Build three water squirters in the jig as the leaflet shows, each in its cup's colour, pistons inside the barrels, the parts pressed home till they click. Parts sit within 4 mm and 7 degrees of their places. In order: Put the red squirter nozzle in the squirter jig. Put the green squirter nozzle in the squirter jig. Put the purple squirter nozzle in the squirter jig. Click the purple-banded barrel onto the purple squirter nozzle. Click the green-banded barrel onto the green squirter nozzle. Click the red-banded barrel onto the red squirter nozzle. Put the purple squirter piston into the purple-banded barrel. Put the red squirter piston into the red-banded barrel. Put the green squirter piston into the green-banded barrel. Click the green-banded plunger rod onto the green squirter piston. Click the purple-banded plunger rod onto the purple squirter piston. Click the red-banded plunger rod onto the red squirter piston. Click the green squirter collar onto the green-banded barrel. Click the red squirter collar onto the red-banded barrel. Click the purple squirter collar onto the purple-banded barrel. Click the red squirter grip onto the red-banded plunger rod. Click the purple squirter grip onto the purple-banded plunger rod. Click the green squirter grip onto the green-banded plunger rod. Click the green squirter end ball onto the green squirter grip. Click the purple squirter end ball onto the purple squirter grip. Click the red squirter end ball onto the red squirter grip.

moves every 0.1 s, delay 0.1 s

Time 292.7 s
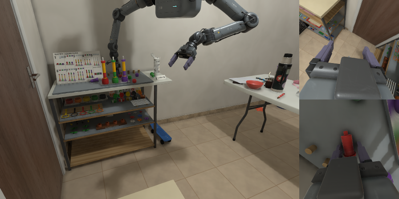C524 R420620666511599500497500400050e431478676 L537553478443562447432500573094e653497533

R500476499500500501500
R499481500500500504500
R498488500500500508500
R497492499501500513500
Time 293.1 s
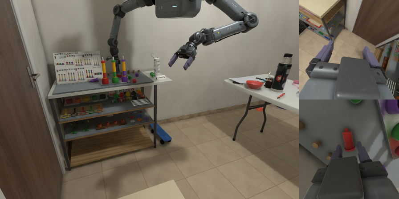C524 R419611666508600500497500400050e432470683 L537553478443562447432500573094e653497533

R496492500501500516500
R496492500501500517500
R497492501501500518500
R497491500501500518500
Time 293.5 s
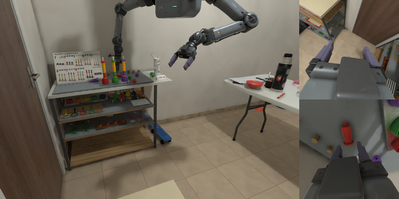C524 R418607666485599501497500400050e435466688 L537553478443562447432500573094e653497533

R498491501501500517500
R499492499501500517500
R502493499501500518500
R503493499501500518500
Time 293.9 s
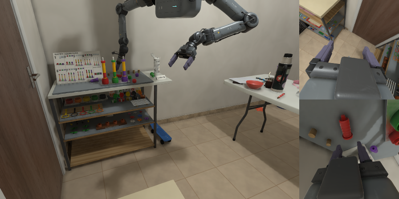C524 R416603666460591501497500400050e437466691 L537553478443562447432500573094e653497533

R503494500501500517500e503521495
R501497499501500517500e505529493
R501501500501500516500
R500504499500500513500e508533489
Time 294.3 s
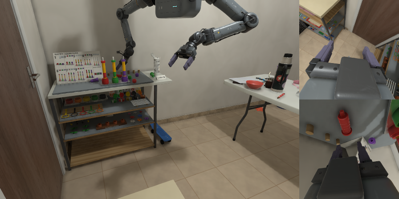C524 R418601666435576503497500400050e438475689 L537553478443562447432500573094e653497533

R499506499500500510500e509528492
R499509500
R499510499500500502500
hold
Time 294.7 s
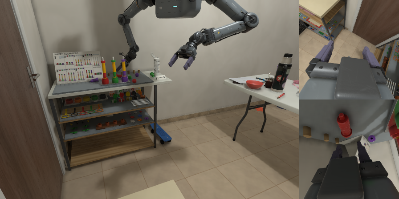C524 R418604666427568502497500400050e441486685 L537553478443562447432500573094e653497533

R500502500
hold
R500500500
hold
hold
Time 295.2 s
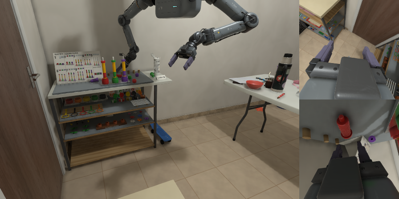C524 R418605666426568502497500400050e441488684 L537553478443562447432500573094e653497533

hold
R500504500
R500509501
R501516501
R501522501500501499500
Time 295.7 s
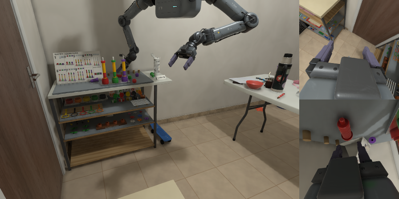C524 R418608666426568503497500400050e442489683 L537553478443562447432500573094e653497533

R500525500
R500524500
R501517500
R501510500500500500460
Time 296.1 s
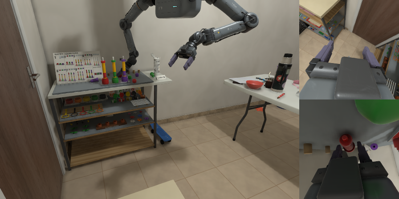C524 R418618666427568503496500400050e445497680 L537553478443562447432500573094e653497533

R499505500500500500460
R500502499500500500460
hold
R500500500500500500465
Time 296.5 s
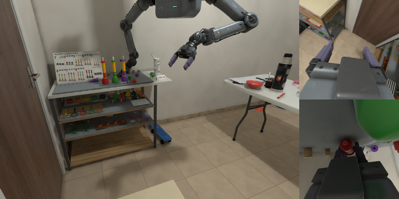C524 R418620666427568503496500400031e446499679 L537553478443562447432500573094e653497533

hold
hold
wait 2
R500493500
R499485500500500499500
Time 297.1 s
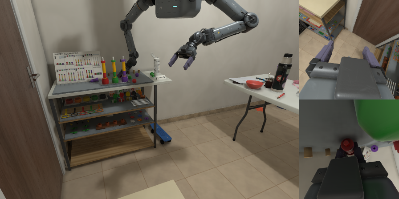C524 R418620666427568503496500400030e446499679 L537553478443562447432500573094e653497533

R492476499500502496500
R487470496499504491500
R484471492498506487500
R485475491497508484500
